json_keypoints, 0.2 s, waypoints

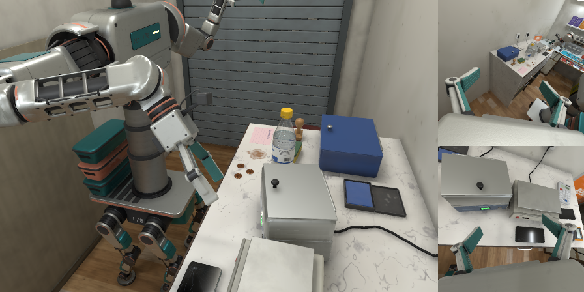R 557 -559 1083, 61 -18 -77, 21 -90 38, 144. L 393 490 1318, 56 -74 -39, -79 -61 1, 144. Camera 718 -1023 1481, -27 82 -51, 96 29 -3
{"right": {"points": [484.5, -536.8, 1176.0, 540.4, -484.9, 1052.4, 574.5, -632.5, 1114.1]}, "left": {"points": [326.6, 577.8, 1364.3, 328.2, 439.8, 1319.0, 458.5, 539.3, 1317.1]}}

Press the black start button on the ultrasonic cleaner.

{"right": {"points": [484.5, -537.4, 1178.3, 540.3, -485.2, 1054.6, 574.2, -633.4, 1116.2]}, "left": {"points": [326.7, 577.7, 1364.4, 328.3, 439.7, 1319.0, 458.6, 539.3, 1317.1]}}
